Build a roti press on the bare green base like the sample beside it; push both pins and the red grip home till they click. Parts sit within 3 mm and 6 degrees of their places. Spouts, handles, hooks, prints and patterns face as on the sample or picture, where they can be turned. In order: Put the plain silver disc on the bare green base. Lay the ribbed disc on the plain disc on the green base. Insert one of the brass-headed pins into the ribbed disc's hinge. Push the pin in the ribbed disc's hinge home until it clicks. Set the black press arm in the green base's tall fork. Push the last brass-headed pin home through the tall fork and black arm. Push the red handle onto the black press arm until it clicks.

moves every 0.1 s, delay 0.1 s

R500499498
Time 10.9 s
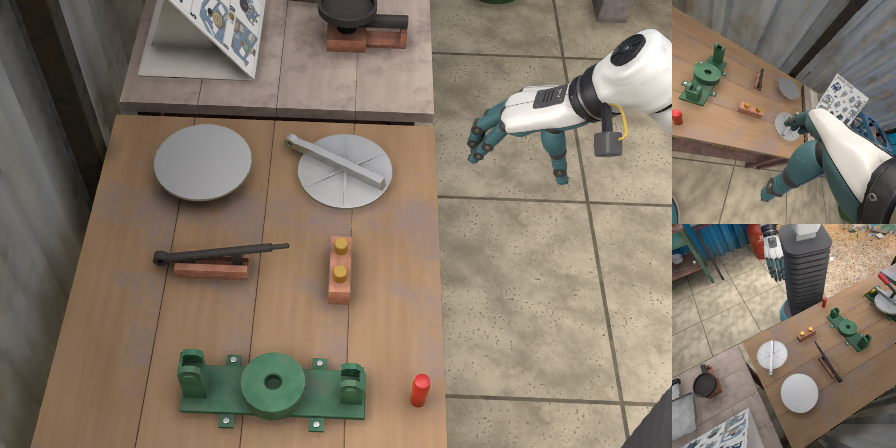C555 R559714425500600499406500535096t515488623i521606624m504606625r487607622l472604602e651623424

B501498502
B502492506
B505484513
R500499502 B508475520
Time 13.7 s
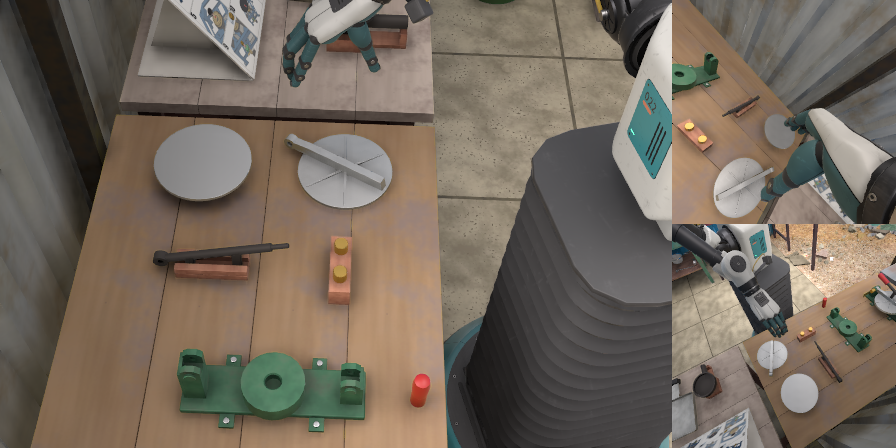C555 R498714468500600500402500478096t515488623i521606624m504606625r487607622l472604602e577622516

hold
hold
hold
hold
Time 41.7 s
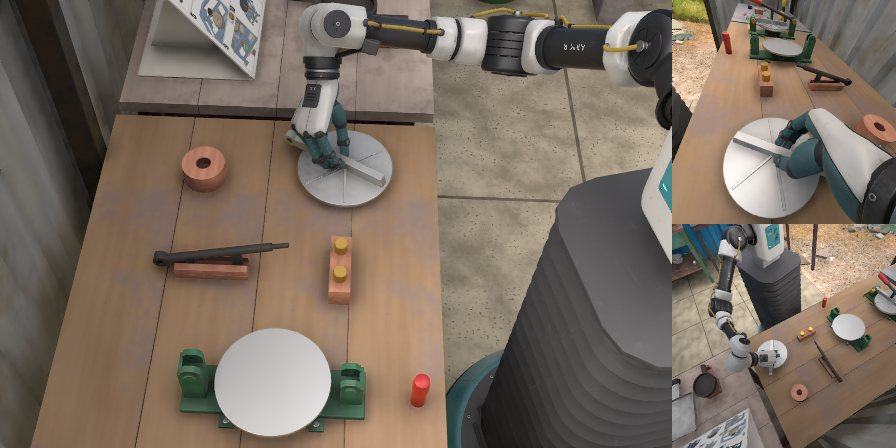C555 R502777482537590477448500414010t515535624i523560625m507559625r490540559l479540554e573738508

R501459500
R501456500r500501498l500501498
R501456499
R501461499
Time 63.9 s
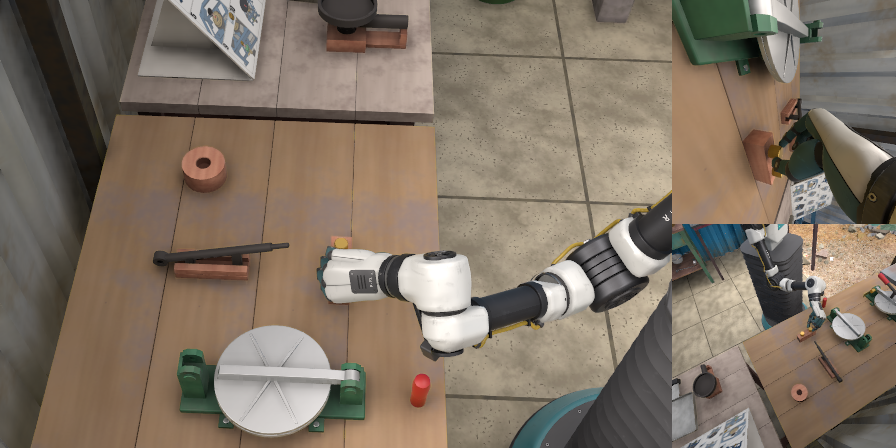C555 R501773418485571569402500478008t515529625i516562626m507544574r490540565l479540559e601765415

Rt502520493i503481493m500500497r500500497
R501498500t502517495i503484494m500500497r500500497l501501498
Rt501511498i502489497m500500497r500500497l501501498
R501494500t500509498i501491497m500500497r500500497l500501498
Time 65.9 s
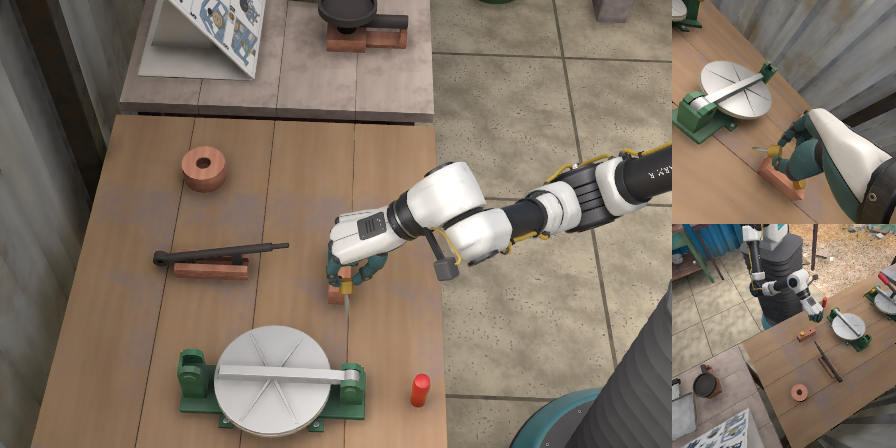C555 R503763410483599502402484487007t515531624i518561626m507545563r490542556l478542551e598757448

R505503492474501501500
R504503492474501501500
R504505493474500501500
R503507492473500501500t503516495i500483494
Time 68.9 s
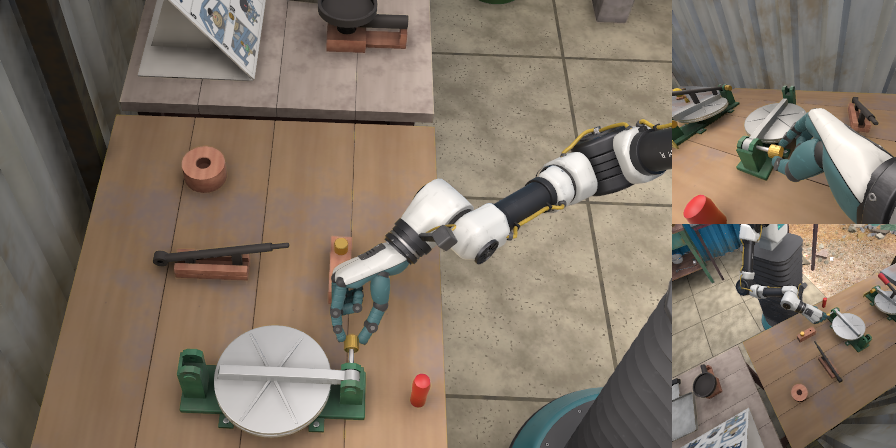C555 R505770392486568428402479500007t516531624i515562626m507545563r490543557l478542551e608755461

R502498495r500501499
R502498494500501500500i503478491
R502498493500501500500
R501498492t502525490i504473488
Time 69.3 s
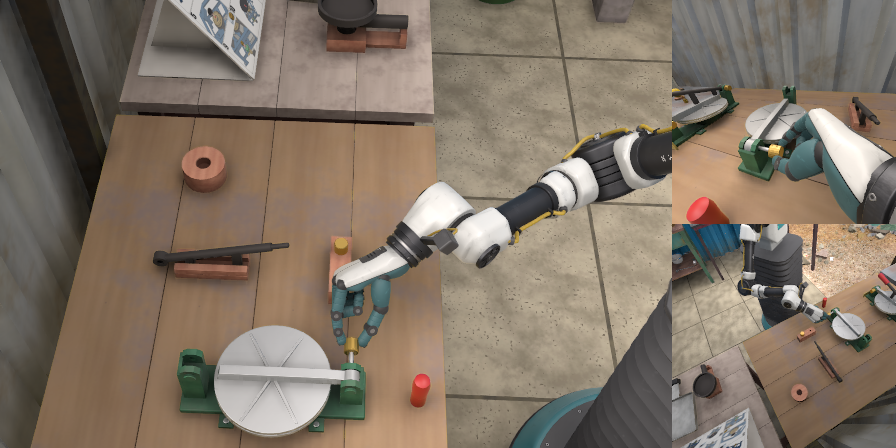C555 R505770390485568428402479501007t515531624i516562626m507545563r490543556l478542551e609756459

R501498491t503530488i505470486
R501499490t505534485i507466483
R502499489t507537482i508463480
R501499490t507541478i509459476
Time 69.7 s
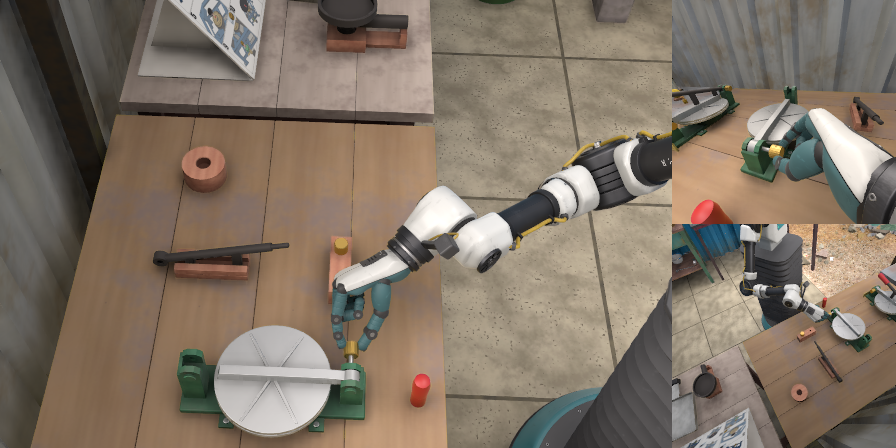C555 R505770388484568428402479502006t515532624i515561626m507545563r490543556l478542551e609758456

R501498490t507542477i509458474
R501498488
R502498487t508540478i510456473
R501498486
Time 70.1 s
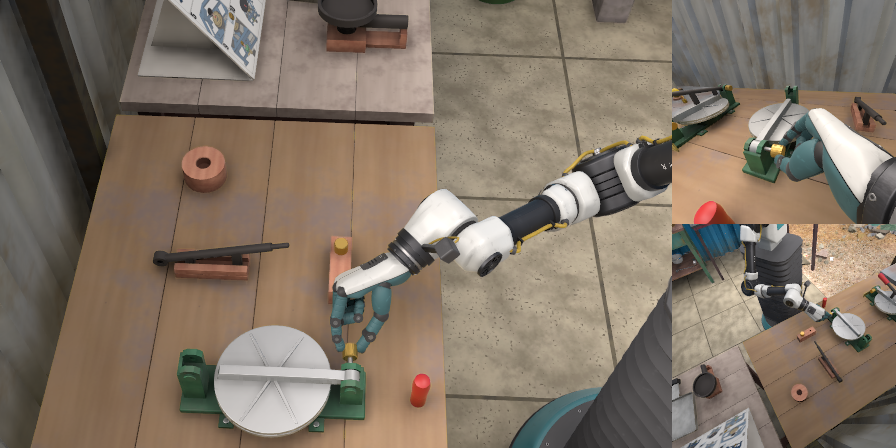C555 R505770388484569429402479502005t513535623i515563626m507545563r490543556l478542551e609760454

R501499484t508539478i510456474
R501499483
R500499482
R500500483
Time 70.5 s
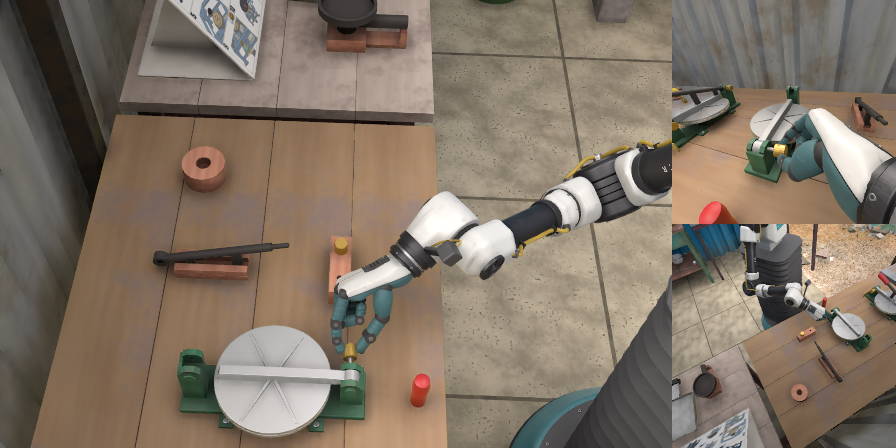C555 R506770387484569429402479502003t509536622i515565625m507545563r490543556l478542551e609761451

R499500483
R499500483498499500500
R499500482
R499500497499499500500
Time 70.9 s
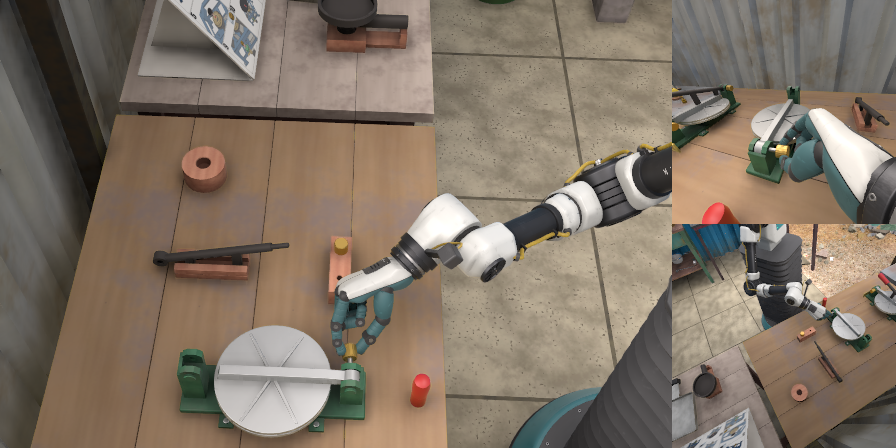C555 R506770386483569430402479503003t506537621i515564625m507545563r490543556l478542551e609762449

hold
hold
hold
hold
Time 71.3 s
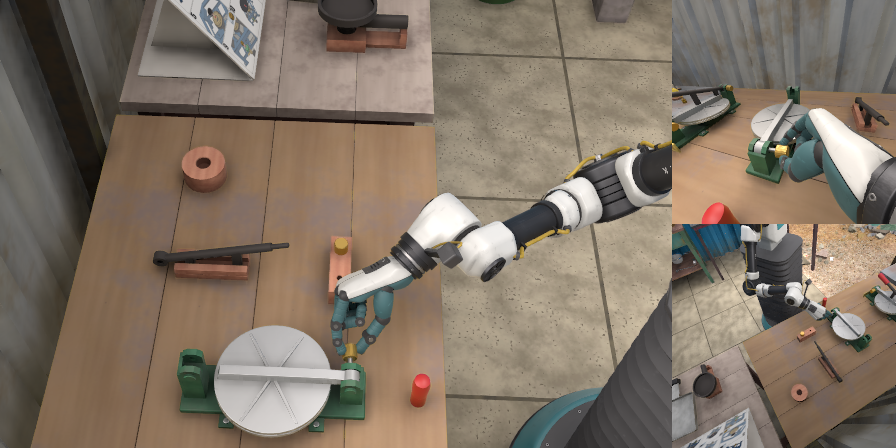C555 R506770386483569429402479503003t506536622i515564625m507545563r490543556l478542551e609761451

hold
R499501500499498500500
R499501505t510529487i507465484
R499501505t503511497i502487497
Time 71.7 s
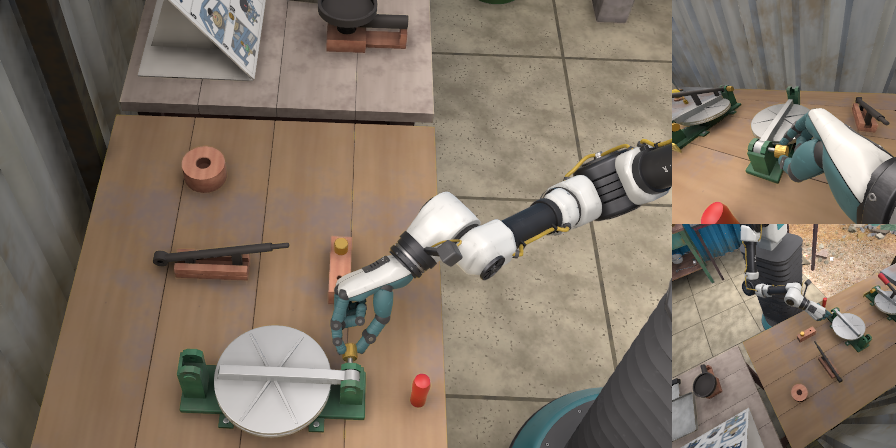C555 R506770386484568428402479502003t508536622i515564625m507545563r490543556l478542551e609760452

R500500504t498499500i499501500
R500500503500500500500t498498499i499504500
R500500504t499498499i500505500
R501501506
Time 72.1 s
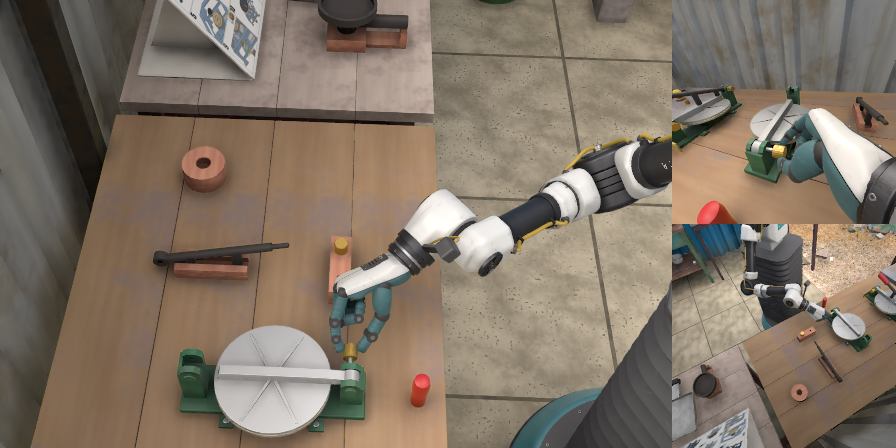C555 R506770387485568428402479502008t507532622i515566625m507545563r490543556l478542551e609759455

R502501508t508502502i500495500m499499511r500497510l501497508
R502501510t509501503i500494500
R502501511t507501502i500494500
R501501510t502504501i500494500
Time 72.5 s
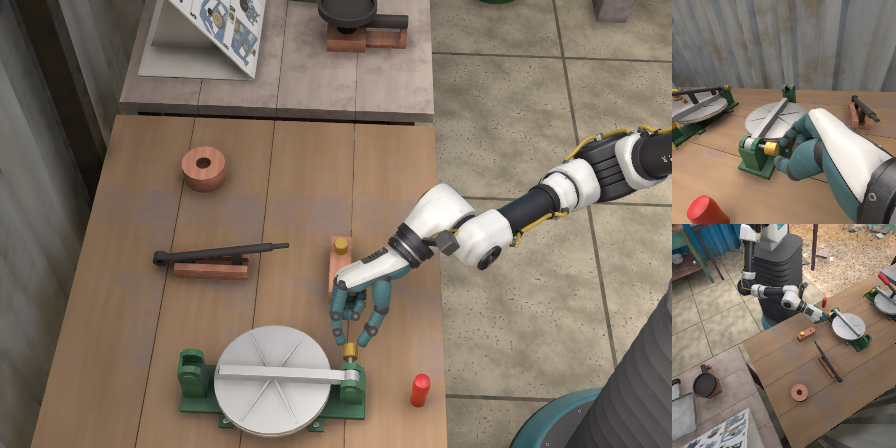C555 R506771391484568428402479502006t514533624i515564626m506543573r490540565l479539558e610757459

R501501506t500505500i500494500m500500501
Rt500506500i501494500
R501499500t500506500i501493500
Rt500506500i501494500
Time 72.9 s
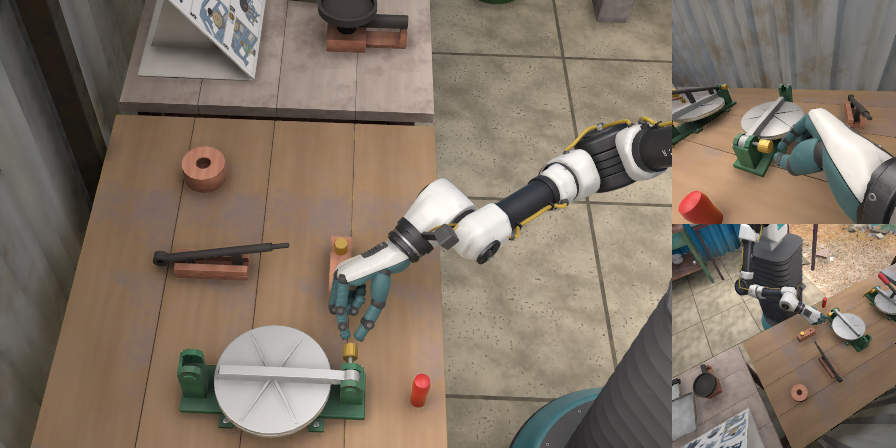C555 R506772394484568428402479502000t515538625i516557626m506544574r490540566l479539559e610755463

Rt501509497i502490497
Rt503526488i505473487m500500497r500500498l500501498
Rt504531484i506469483r500500497l501500497
Rt503522490i504478489m500500497r500500497l501501497
R500499500t502512495i502487495m500500497r500500497l501501497
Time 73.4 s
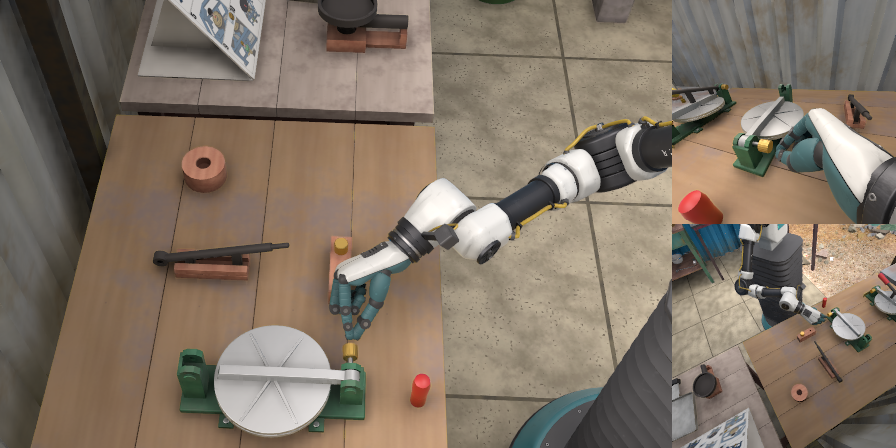C555 R506772394484568428402479502000t514543624i517551625m506544572r490540564l479539557e610755463

Rt502502499i501497499m500500497r500500497
Rt502502498i501498499m500500497r500500497l500500498
Rm500500497r500501497l500500498
Rt501503498r500501499l500501499
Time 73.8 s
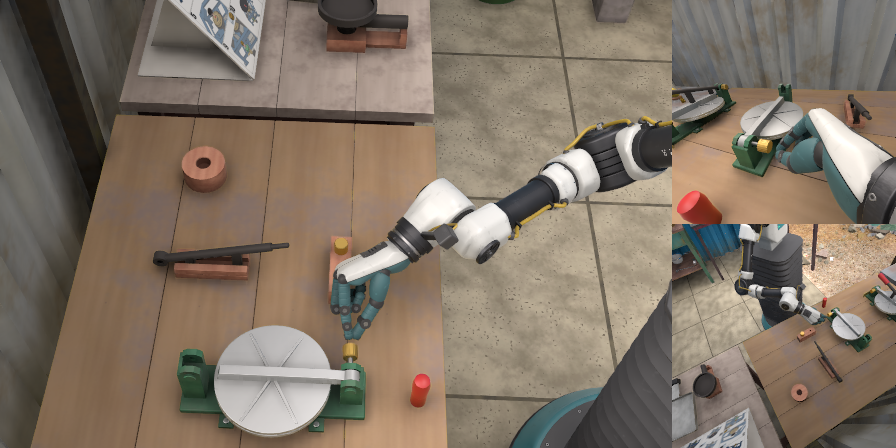C555 R506772394484568428402479502000t514542624i517552626m506544569r490540561l479540554e610754463

Rt501503499m500500499l500501500
Rm500500501l500500501
R501498498
R502498496r500500501
R502498495501501500500
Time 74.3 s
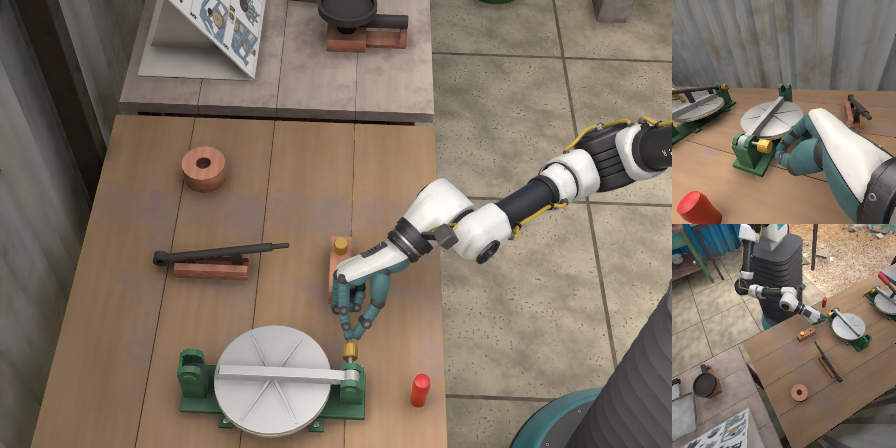C555 R506772394484568428402479502000t514541623i517552625m506544568r490541560l478540554e610755463

R502498494
R502497493l500500501
R502496493501500500500
R502497493
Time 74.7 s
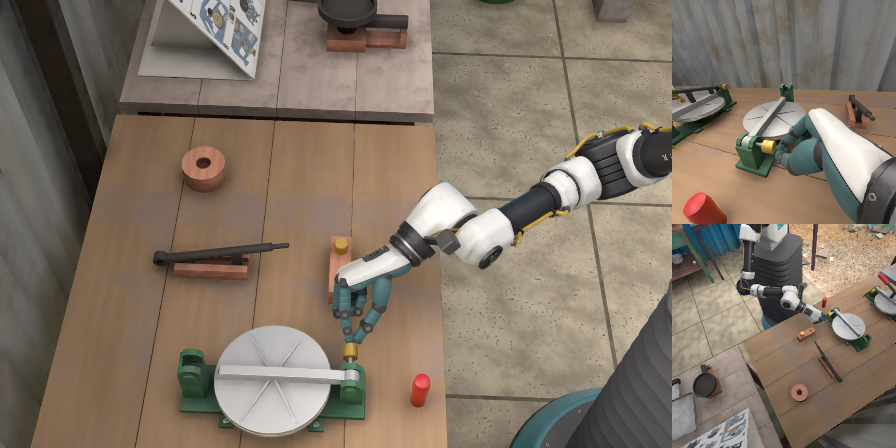C555 R506772392484568429402479502000t514541623i517552625m506544568r490541561l478540555e610756460

R502497494501501500500
R503496492
R503496490t501503499
R503496489
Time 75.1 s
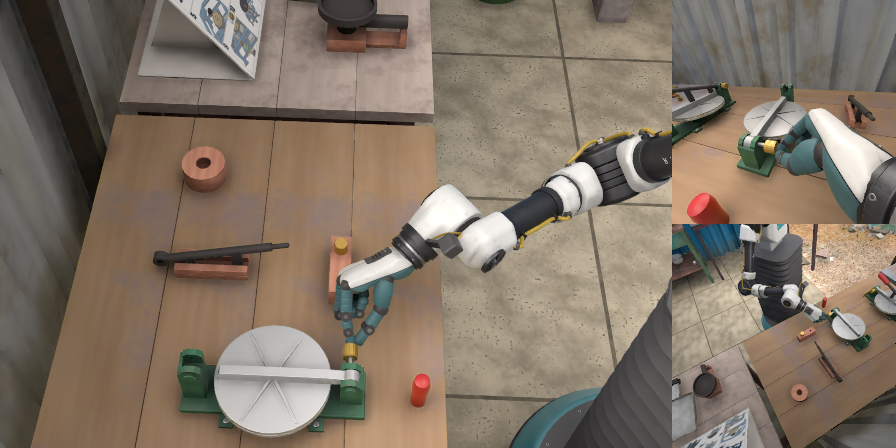C555 R507771391483570430402480503000t514541623i517553626m506544568r490541561l478540555e611758458

R503496487
R502496485
R502495483
R502495482
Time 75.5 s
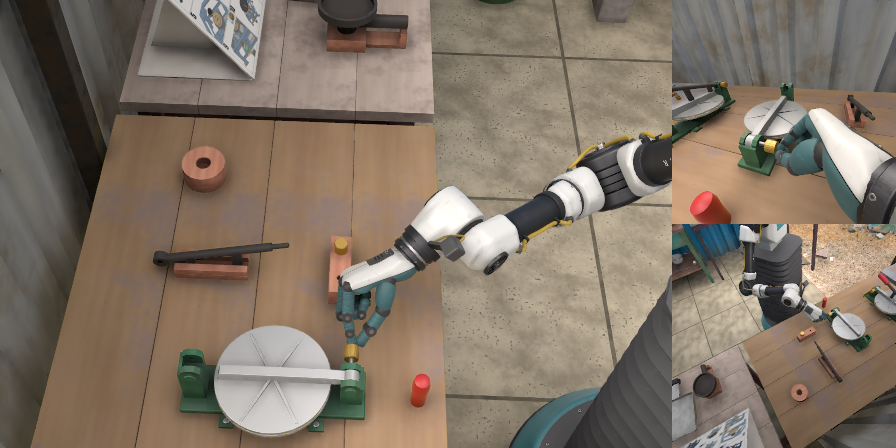C555 R507771390483570431402480504000t514541623i516553625m506544568r490541561l478540555e611759456

R501497484
R501498486
R501497485
R501497483
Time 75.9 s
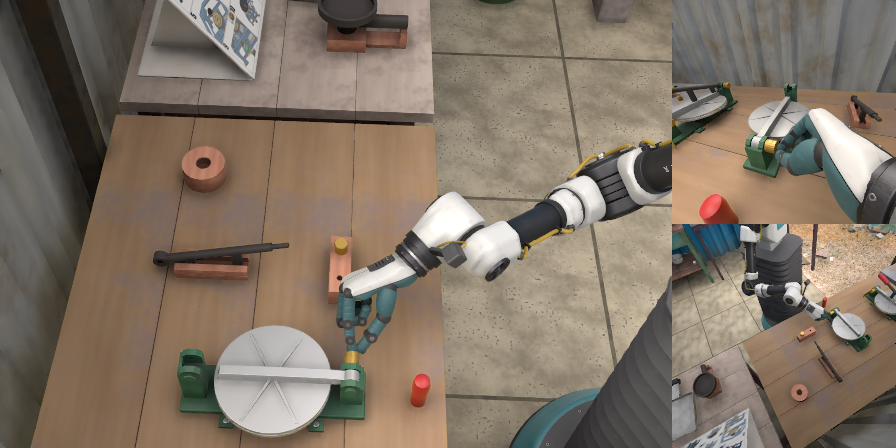C555 R507771388483570431402480504000t514542623i516554626m506544568r490541561l478540555e611761452

R501497480
R501497478
R500499497500500500500t501503499 B500500500
hold
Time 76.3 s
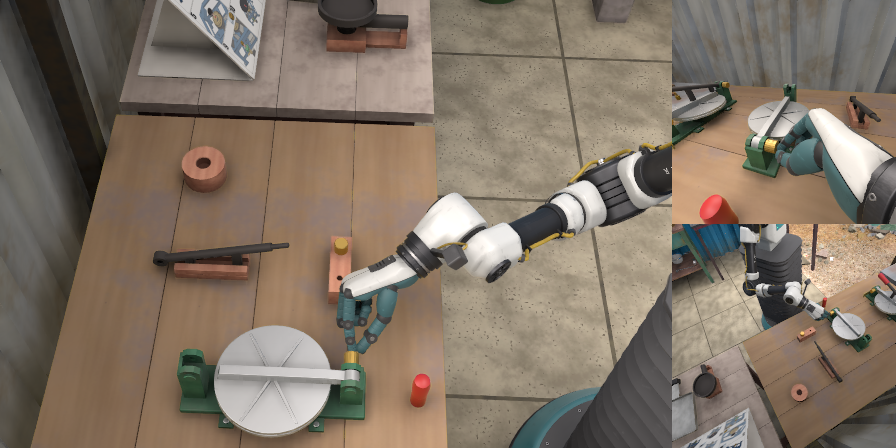C555 R507771387482571432402479505000t514542623i516554626m506544568r490541561l478540555e611762450

R499499495501500500500
Ri501496499
hold
hold
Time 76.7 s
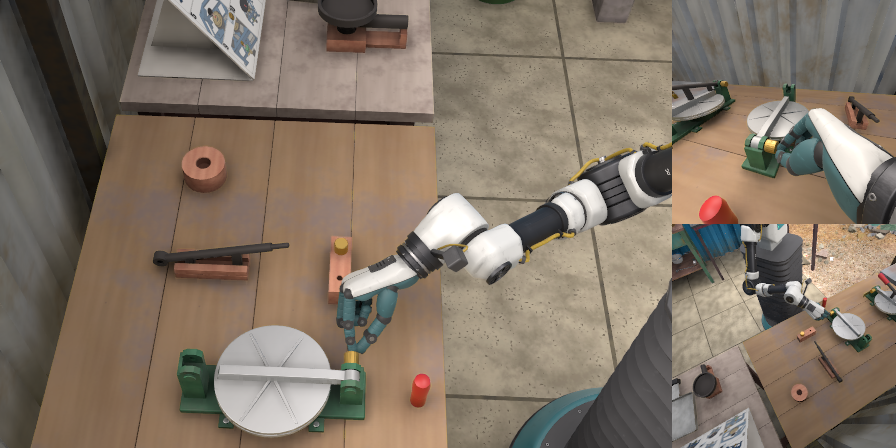C555 R507771388481572433402479505000t514542623i516553626m506544568r490541561l478540555e611761451

R500500498
R500499503499499500500
R499499509497498500500t500498500i500502500m500500502r500500501l501500501
R497495515496497500500t500489501i499511501m500500504r500499503l501499503
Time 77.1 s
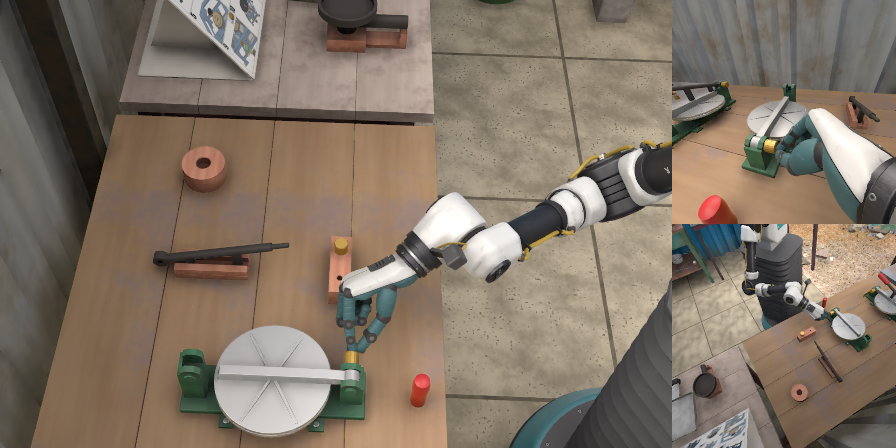C555 R507771388482571432402480505000t514542623i517553626m506544568r490541561l478540555e611761452

R497483521498496501500t500483501i498517501m500500506r500498503
R496468523503495504500i499514500m500500502r500499503l500499503
R492462520510491509500m500500502r500500502
R485465515517487513500m500500501
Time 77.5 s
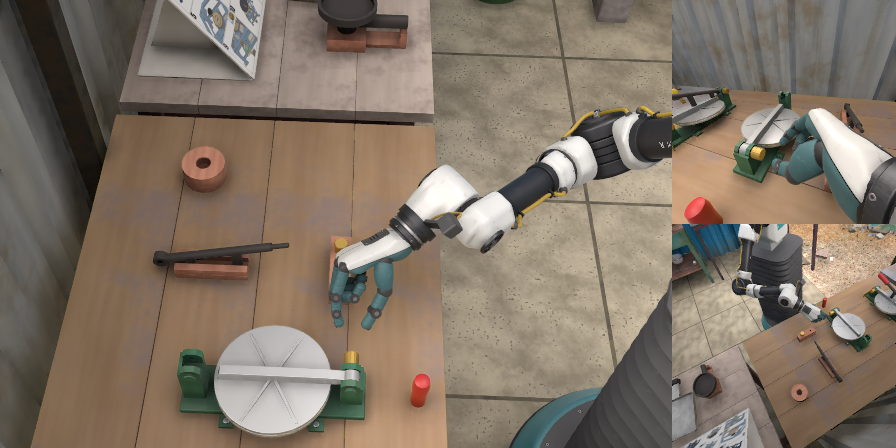C555 R505764396484571431403477499015t514526624i516568626m506544573r490540564l479539558e608751466

R479470512521484516500i499501500r500501501l500500501
R476475513522484517500t501500500m500500501
R475483515522484517500
R474489516522484517500
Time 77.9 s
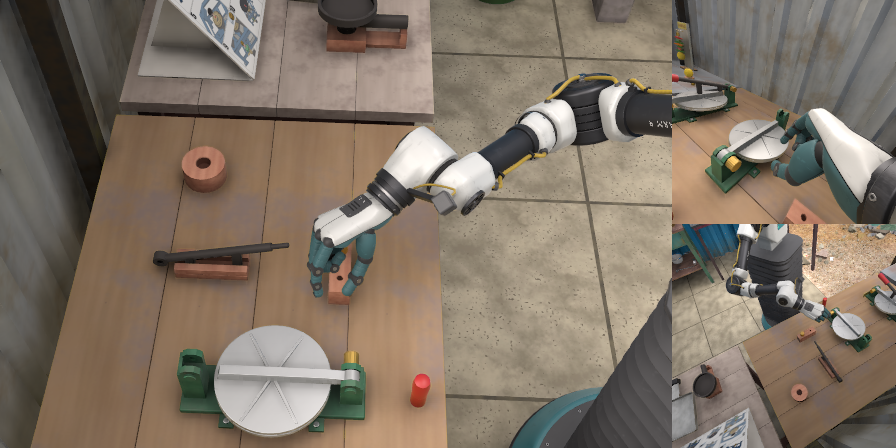C555 R497754402480583448412461472018t515524624i515570626m506544574r490540566l479539560e598739474

R472494518523483518500t500501500
R471496518523483518500
R471498518522483518500
R471498518522483518500
